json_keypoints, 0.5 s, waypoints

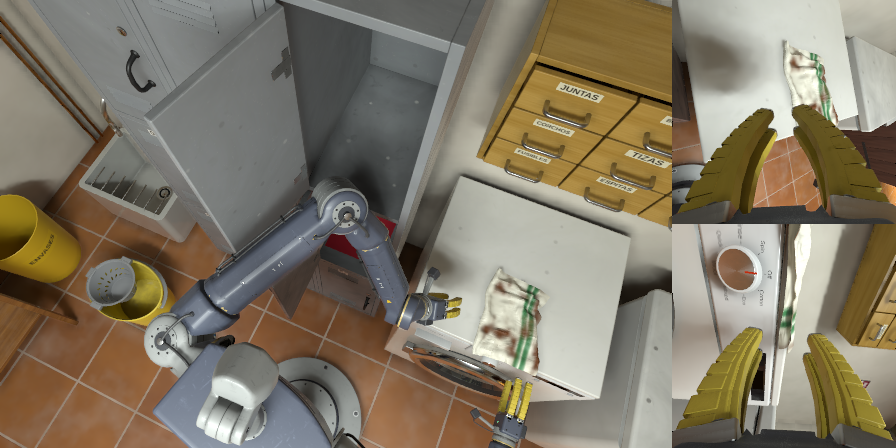R 513 -499 840, 97 23 0, 0 1 100, 56. L 552 -207 976, 59 -42 -68, 11 -80 59, 22. Camera 131 -128 2229, 31 25 -92, 60 -80 -1
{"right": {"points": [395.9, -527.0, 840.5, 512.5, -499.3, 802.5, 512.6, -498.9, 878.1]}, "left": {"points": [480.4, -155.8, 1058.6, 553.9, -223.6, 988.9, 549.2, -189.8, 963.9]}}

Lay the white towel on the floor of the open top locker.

{"right": {"points": [421.4, -515.3, 873.3, 525.5, -491.2, 802.3, 545.2, -486.6, 890.6]}, "left": {"points": [480.4, -155.7, 1058.7, 553.8, -222.8, 988.4, 549.3, -190.5, 964.5]}}
